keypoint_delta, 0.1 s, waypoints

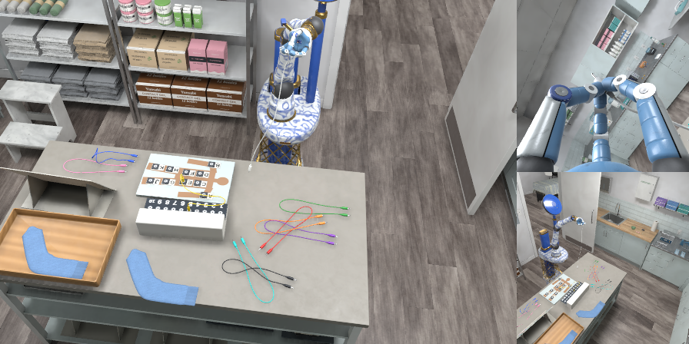R 120 969 1374, -44 -16 -88, -7 99 -15, 1, tips 0 -5 142, 10 1 144, -9 1 144. Base. Camera 1796, 1 76 65, 100 -1 0

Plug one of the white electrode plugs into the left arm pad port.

R501499501500486501498516497t500515490i474490480m527489479 B502484500
